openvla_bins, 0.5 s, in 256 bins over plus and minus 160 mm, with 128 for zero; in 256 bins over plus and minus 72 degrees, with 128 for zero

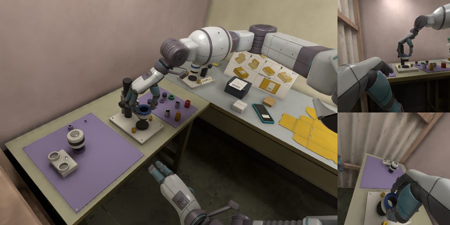R -105 -21 789, -11 76 64, -92 16 -35, 51, tips 22 19 153, 33 91 154, 9 91 154. L 10 235 660, -15 10 98, 71 70 4, 119, tips 21 14 152, 30 -130 154, 6 -130 154. Base. Camera 636, 13 -75 -65

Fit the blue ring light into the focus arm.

126 129 126 128 128 128 78 128 128 128 128 128 128 128 128 128 128 128 128 128 128 128 255 128 128 128 128 128 128 128 128 128 128 128 128
